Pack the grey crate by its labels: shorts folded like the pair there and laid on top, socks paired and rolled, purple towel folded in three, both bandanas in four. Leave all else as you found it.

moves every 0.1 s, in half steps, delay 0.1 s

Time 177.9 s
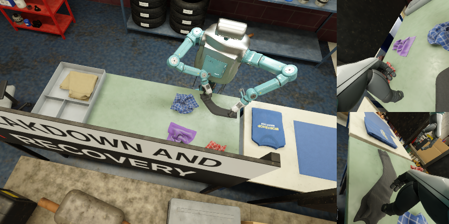C562 R605880492501600498549498413049t515514624i521579625m504579625e524810527 L642846430501600501575499566043t515482624i521424625m504424626e721763466

L462480492501482502500
L480490495
L493498498498498501500
L500500500
L501500502500500500500
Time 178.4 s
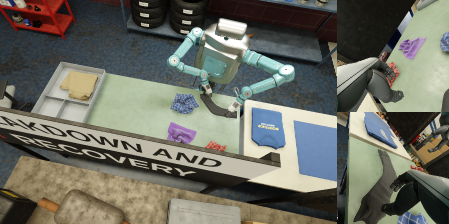C562 R605880492501600498549498413049t515514624i521579625m504579625e524810527 L634841428500600500565500576043t515482624i521424625m504424626e713759462

hold
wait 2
R498500501 B500500501
R496500499 B499500502
R494500500500502500500 B499501503
R492500500 B499501505
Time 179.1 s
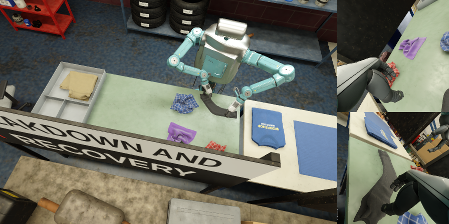C562 R605880492501600498549498413049t515514624i521579625m504579625e524810527 L635841428500600500565500576043t515482624i521424625m504424626e714759462

R492500500500502500500 B498501506
R487500499500502500500 B497501506
R486500502500504500500 B497501507
R485500500500504500500 B497501509
R484500500500504500500 B497502510
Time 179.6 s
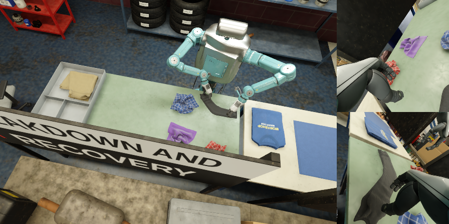C562 R605880492501600498549498413049t515514624i521579625m504579625e523810527 L639841429500600500563500577043t515482624i521424625m504424626e717759465

R482500500500504500500 B497502511
R482500500500506500500 B496502512
R479500499500506500500 L500500500 B496502513
R477500499500506500500 B496502513
R475500499500506500500 B495503514
